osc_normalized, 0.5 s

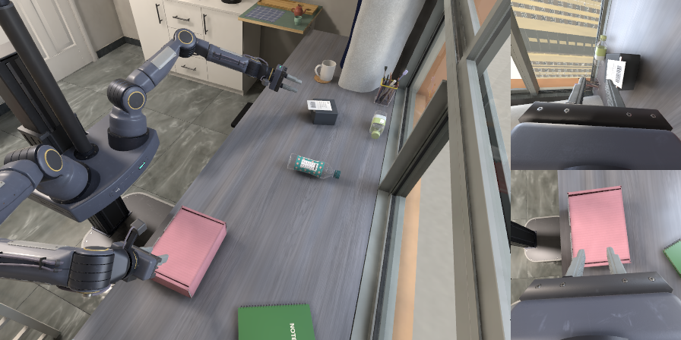R 525 -264 173, 0 56 -83, 100 0 0, 40. L 607 686 173, 95 18 -26, -25 -7 -97, 36. Base. Camera 873 -464 891, -24 62 -75, 91 40 4

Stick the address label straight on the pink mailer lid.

[0.015, -0.021, 0.003, 0.022, 0.003, -0.003, 0.28, 0.011, 0.094, 0.002, 0.020, -0.014, 0.046, 0.34, 0.000, 0.000, 0.000]
